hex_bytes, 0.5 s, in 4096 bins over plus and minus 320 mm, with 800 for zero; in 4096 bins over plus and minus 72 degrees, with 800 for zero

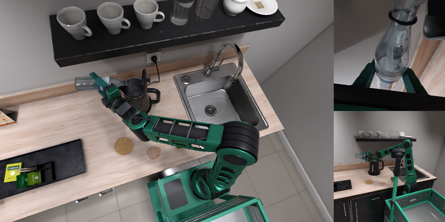R -262 709 422, -69 18 70, 0 97 -25, 60. Camera 970, 9 92 37, 100 -10 0

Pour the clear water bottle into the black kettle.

8037EE7FE8267EF82F940
